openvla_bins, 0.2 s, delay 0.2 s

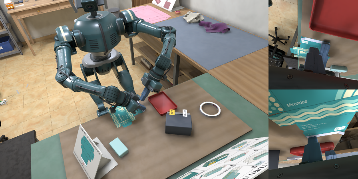R 43 93 898, 67 35 65, -43 -54 73, 0. L 43 44 904, -44 81 39, 44 57 -70, 0. Base. Camera 693, -9 -74 -66

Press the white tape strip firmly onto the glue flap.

128 128 128 128 128 128 1 127 135 131 128 125 131 0 128 128 128
